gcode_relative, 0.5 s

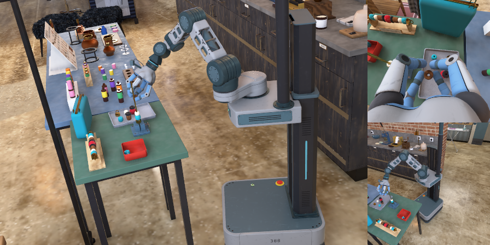R 636 -72 138, 63 32 -71, -12 -86 -50, 27, tips 0 -20 154, 16 0 153, 0 27 157, -27 0 157. Base. Camera 173 1872 1013, 10 -87 -47, -99 -5 -12

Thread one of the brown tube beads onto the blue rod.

G91 G1 X-6.2 Y31.0 Z108.7 A0.0 B0.1 C-4.6 S12.4
